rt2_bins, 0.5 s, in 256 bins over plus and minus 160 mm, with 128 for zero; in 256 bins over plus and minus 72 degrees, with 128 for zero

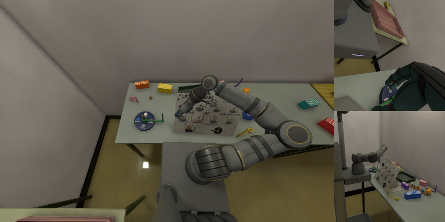R 307 80 220, 9 7 -99, -54 84 1, 42, tips 13 12 104, 17 66 105, 4 67 106. Base. Camera 7 160 752, 52 1 -86, 2 -100 0

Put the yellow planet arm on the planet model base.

0 115 32 125 126 130 90 122 128 128 128 128 128 128 128 128 128 128 128 128
